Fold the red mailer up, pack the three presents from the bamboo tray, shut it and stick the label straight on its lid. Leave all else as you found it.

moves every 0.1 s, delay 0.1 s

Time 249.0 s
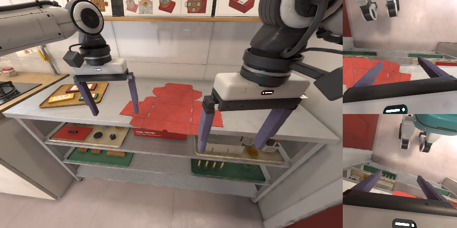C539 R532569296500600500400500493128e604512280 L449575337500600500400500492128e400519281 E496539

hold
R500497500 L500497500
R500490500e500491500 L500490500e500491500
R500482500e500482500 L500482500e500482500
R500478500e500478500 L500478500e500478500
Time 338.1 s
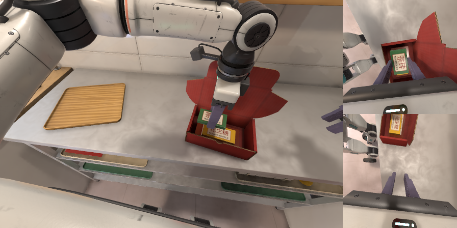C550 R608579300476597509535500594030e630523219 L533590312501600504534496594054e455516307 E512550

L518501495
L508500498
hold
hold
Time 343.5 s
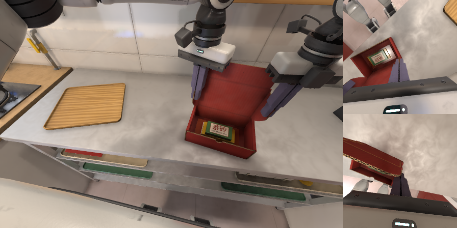C550 R568579310500600500599500487002e610500249 L518579329500600500417500555002e446507306 E512550

R493500502500523500500 L508500496500477500500
R496500501500514500522 L505500497500486500522
L502500498500493500500
R499500500499502500500
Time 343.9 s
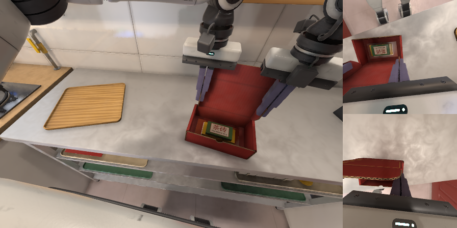C550 R565579311500600500591500458002e608498250 L521579327500600500404500527002e449506305 E512550

L500500500
R500500500500500500500
R500500500
hold
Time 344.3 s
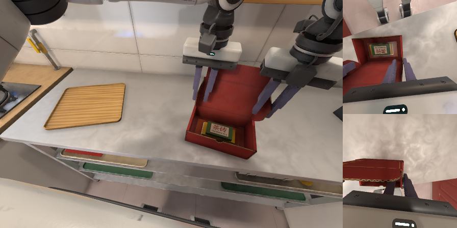C550 R565579311500600500590500457024e608498251 L521579327500600500404500526024e449506305 E512550

hold
R504500496500486500510 L494500500500514500510
R509500492500471500514 L487500500500529500514e485501503
R515500488500462500500 L481500500500537500500e479502504
R520500485500458501500 L475500501500542499500e472505505
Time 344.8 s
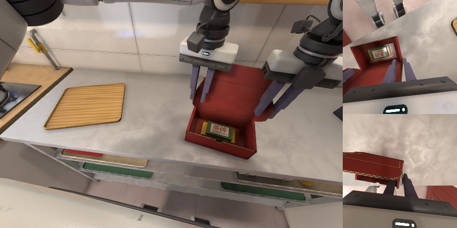C550 R567579309500600500598500478024e610500249 L518579327500600500412500547024e446506305 E512550

R523500486503457504500 L474500504500544495500e462510505
R524501490506457507500 L476500508500543490500e456515505
R522501496510458512500 L480501511499541485500e453523504
R519501502513461517500 L486502514499539479500e453530502
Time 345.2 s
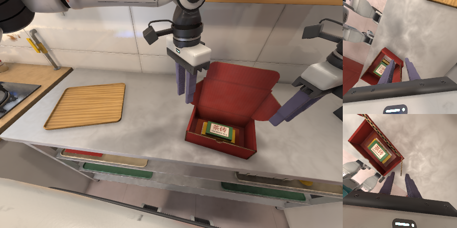C550 R576579303493600504590505542038e621509237 L507579329508600499459504591038e430510308 E512550

R515503511517465520500 L496503518500536473500
R510504518521469522500 L504503520502531470500
R507504519520475519500 L506504519503524473500
R505502516516482514500 L507503515503517479500
